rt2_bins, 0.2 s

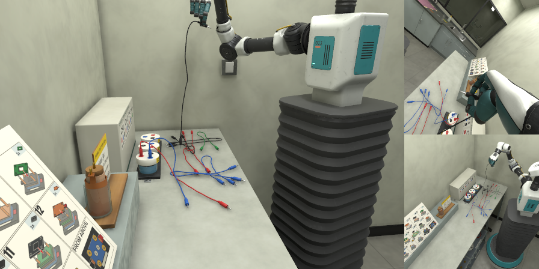R 373 -308 537, 20 19 -96, 35 90 25, 0, tips 17 35 107, 19 55 109, 7 45 62, -10 44 56, -22 42 51. Base. Camera 896 735 512, -42 -85 -33, -90 45 0

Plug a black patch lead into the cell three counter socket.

0 124 130 126 116 116 146 255 128 128 128 128 128 128 128 128 128 128 128 128 128 128 128 128 128 128
